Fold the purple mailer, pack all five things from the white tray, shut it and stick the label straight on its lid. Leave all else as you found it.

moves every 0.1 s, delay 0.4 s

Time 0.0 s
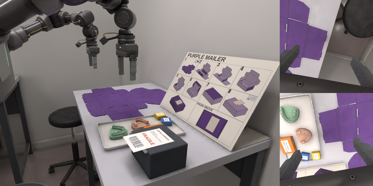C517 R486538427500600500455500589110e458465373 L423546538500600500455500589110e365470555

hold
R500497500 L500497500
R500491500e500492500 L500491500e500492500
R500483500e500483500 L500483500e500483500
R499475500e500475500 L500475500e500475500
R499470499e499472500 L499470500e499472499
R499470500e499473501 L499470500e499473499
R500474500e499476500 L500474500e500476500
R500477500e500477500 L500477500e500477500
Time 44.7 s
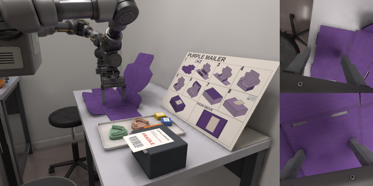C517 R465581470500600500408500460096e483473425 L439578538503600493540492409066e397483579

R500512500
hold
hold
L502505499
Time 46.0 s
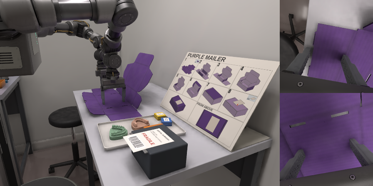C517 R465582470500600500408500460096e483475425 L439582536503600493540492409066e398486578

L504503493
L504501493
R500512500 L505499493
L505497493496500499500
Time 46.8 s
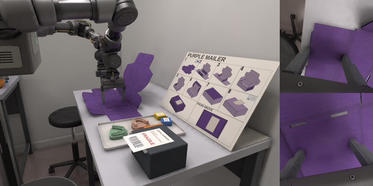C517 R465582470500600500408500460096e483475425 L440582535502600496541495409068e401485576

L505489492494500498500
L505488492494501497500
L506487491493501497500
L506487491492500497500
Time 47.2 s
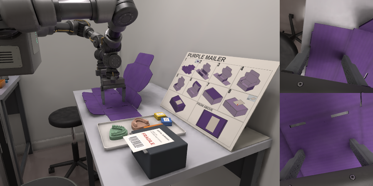C517 R465582470500600500408500460096e483475425 L440580535503600493541492409068e400484577

L507486489492500497500
L508486487492500497500
L509483484492500496500
L511481480491500496500
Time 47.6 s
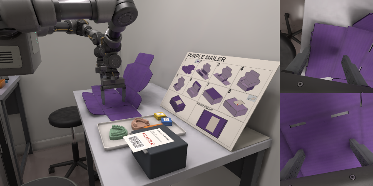C517 R465582470500600500408500460096e483475425 L440575534505599488540487409068e397482579

L512482478491500496500
L512486477491500497500
L512491476491500497500
L512495476492500497500e504502498
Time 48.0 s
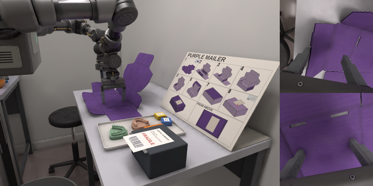C517 R465582470500600500408500460096e483475425 L442569530509598480539478411066e393480581

L512500477494500497500
L512502479496500498500
L509495484499500500500
R500510500 L506486491502500501500
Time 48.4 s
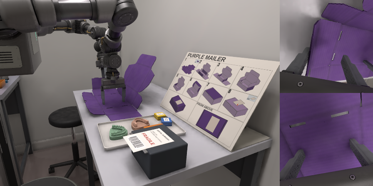C517 R465582470500600500408500460096e483475425 L446564521513595470538467414066e393480581

R500503500 L504479495505500502500
R498494499500500500470 L504481495507500503540
R490484497 L506496489509500503540
R479475495501500499500 L506514482511500503540
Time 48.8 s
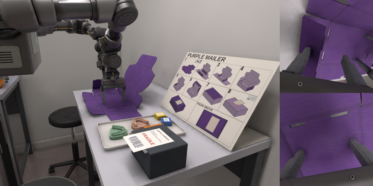C517 R465582470500600500408500460096e483475425 L449562514514593467538464415066e397481579

R471472493e494475502 L505529479512500502529
R467474491501500498500 L505534482513500502500
R465478490 L505537488513499502500
R462484491500500498500 L504536491512499502500e533515464
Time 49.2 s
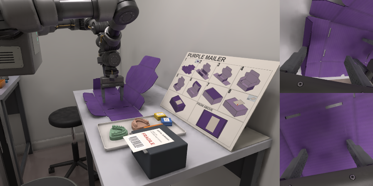C517 R463578470500600500408500460076e483473425 L451558511511596476539473412088e403474574

R461493491 L503532494512499501500e528513467
R462502492501500499500 L502528496512500501500e525510468
R469513494501500499500 L501520498508500501500e516509479
R478523497501500499500 L500514500e507508490
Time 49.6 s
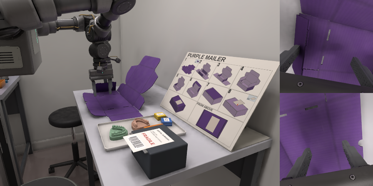C517 R450569466503600501408503460066e481464426 L453570505508599493540490409110e419478561

R488527500500500498500 L500510501e501510498
R495525501 L500510502e499509502
R500515501 L500509501
L500509501
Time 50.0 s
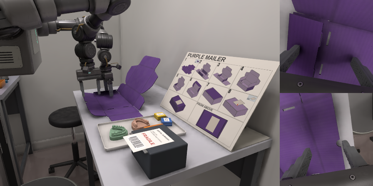C517 R437570463505600503408505460066e476464434 L453579503506600506540503408109e428481549

hold
R501501501
hold
hold
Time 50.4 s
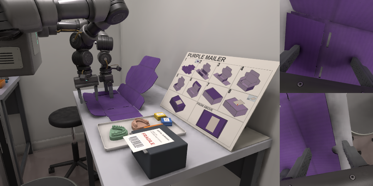C517 R435578464506600503409507460066e473472439 L453581504506600506540503408109e429484548

hold
L500497501
L499484503500500500460
L496467513498500500460
L490457525497500500460
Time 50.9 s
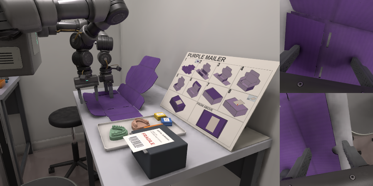C517 R435578464506600503409507460066e474472439 L453581504506600506540503408110e428484548

L485456536496500501500
R502498499500500500530 L482462544496500501500
R516491494 L480476550496500501500e453481542
R533483488500500502500 L479493551496500501500e451495542
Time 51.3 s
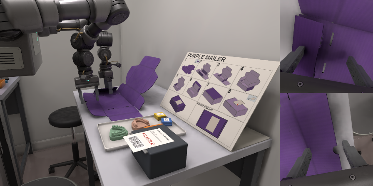C517 R436578464506600503409507460066e474472438 L453574506506600505540502408084e427480551

R547481491499500502500 L482516542496500502500e462513533
R552486499499500503500 L488535529496500502500e475527523
R553495510499500502500 L494544517496500502500
R549504515499500503500 L496545510
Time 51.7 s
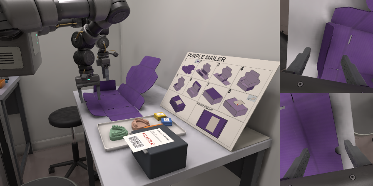C517 R439576463506600503409507460082e475471437 L445561523505600500540497408065e411470567

R538517516 L500531503499500501500
R527526511499500502500e503519502
R512524504 L500500499
R503515501
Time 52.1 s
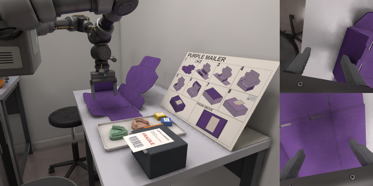C517 R458572463503600502408503460096e483465422 L441573534503600493540492409065e400477577

R500508501
R500507501500500500500
R500507500
R500507499
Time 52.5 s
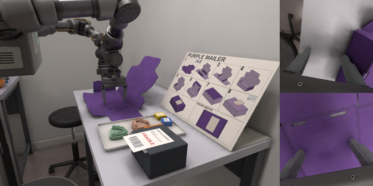C517 R467580467500600500408500460096e485472421 L441578534503600493540492409065e400482577

R500509499 L500500500
R500511499
hold
hold
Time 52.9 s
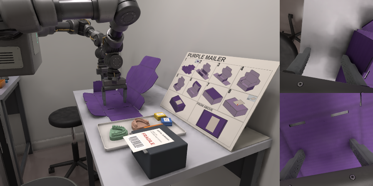C517 R467582467500600500408500460096e485474422 L441578534503600493540492409065e400482577

L501485502
L501470503501500501500
L502459503
L503461498502500501500
L508468488e510475489
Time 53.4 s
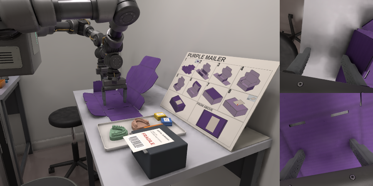C517 R467582467500600500408500460096e485474422 L441578534503600493540492409065e400482577

L513479475501500501500e523481480
L517490466501500501500
L518498463501500501500
L517502467501500501500
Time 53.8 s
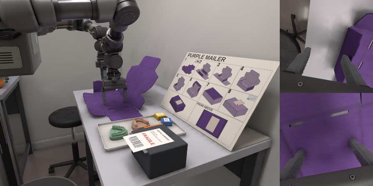C517 R467582467500600500408500460096e485474422 L441565535503600494540494409065e398474577

L515504470501500501500
L512507475502500501500
L511512478502500501500
L509519483
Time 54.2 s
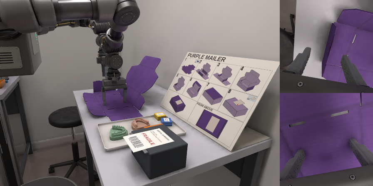C517 R467582467500600500408500460096e485474422 L446559524502600496540496409065e408469569

L506523491501500501500
L499523505
L494519518
L490516525
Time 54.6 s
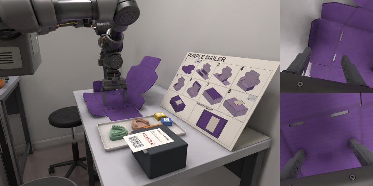C517 R467582467500600500408500460096e485474422 L450562513501600499540498408065e418470560

L490516525e485506517
L491517522e487506514
L493517518e489509512
L496512512
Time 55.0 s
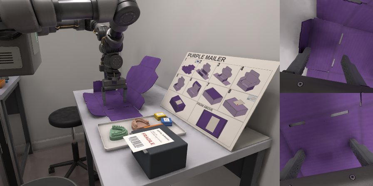C517 R467582467500600500408500460096e485474422 L450570513500600500540500408065e420476559

R500510499 L500505504500500500540
R500503499 L506500490501500499540
R498494499500500500470 L512498476502500498539
R490483496 L515499466503500498500
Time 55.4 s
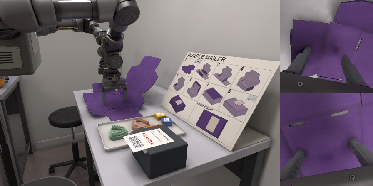C517 R467582467500600500408500460096e485474422 L447576521500600499540499408065e415479565

R480474493501500499500 L515500463503500498500
R471471491501500498500 L513503464502500497500
R467473490501500498500e492477505 L513505468502500497500
R464478490500500498500e489478510 L511506472502500497500
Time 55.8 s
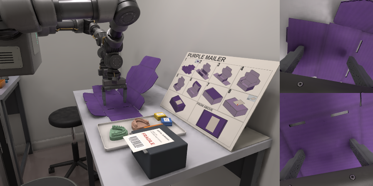C517 R467581467500600500408500460096e485474422 L448577519501600501540500408100e417480563

R463484490 L510507477502500497500
R461494490500500499500 L506507485
R462502491501500499500 L502507494
R470514495501500498500 L500508500500500500500
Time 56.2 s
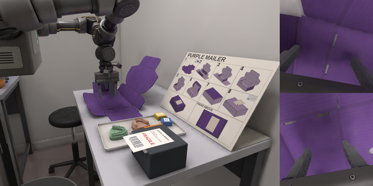C517 R458571464502600501408502460066e484466422 L453577506504600504540502408110e426481552

R478522498 L500508501
R489526500500500498500 L501508500
R496525500 L500508500
R500516501 L500509500
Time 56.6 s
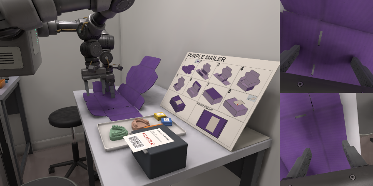C517 R443568460504600502408505460066e479462428 L456580499507600506540503409110e430484545

L500508500
hold
hold
R504505502501500500500e499501501
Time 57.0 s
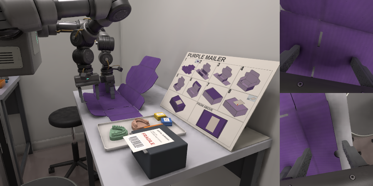C517 R437576460507600503409507460066e476471435 L456582500507600505540502408109e430485546

R507509504e499505501
R510508505501500498500e499504502
R511500505502500496500
R511488505503500494500
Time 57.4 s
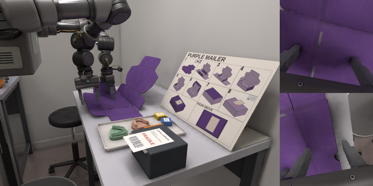C517 R437578460507600503409507460066e476472435 L456582500508600504540500408109e430486546

R512479505503500494500
R514475507505500494500
R517476507507501494500
R519479508509501494500
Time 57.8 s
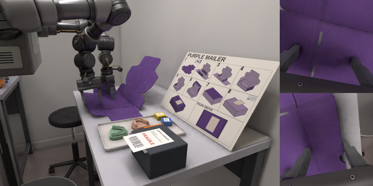C517 R440580461510599505409511460066e476473436 L456582500508600504540500408109e430485546

R520481509509501495500
R522484509509500497500
R523487510508500499500
R525490510508501501500
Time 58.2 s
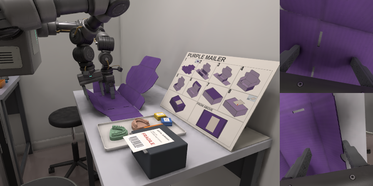C517 R444571463517598511410520461066e475465435 L456582500508600504540500409109e430486546

R526494511507501502500e518500470
R526500511
R526505511
R524510510501500500500
